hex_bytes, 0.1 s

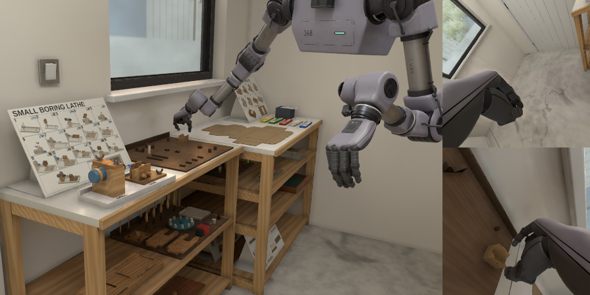R -168 414 1965, 15 87 48, -89 -9 44, 28, tips 15 17 125, 23 76 126, 5 43 74, -11 40 66, -27 38 59. L 283 280 841, 12 99 -11, 84 -4 54, 0, tips 14 -41 123, 21 -51 125, 5 -50 125, -11 -51 122, -29 -52 109. Base. Camera 493, 1 25 97, 100 -4 0

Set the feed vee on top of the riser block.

83C812872800800800B5F800800800800800800800800800800800800800800800800800800800800800FF2800800800800800800800800800800800800800800800800800800
